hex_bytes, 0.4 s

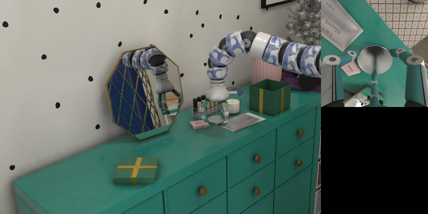R 191 685 1591, 0 100 0, -60 0 -80, 75, tips 0 -45 146, 40 23 146, -39 22 146. Camera 759, -2 36 93, 100 7 0

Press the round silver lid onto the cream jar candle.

77E6A764C8037ECB7C937800800800800800800800800800
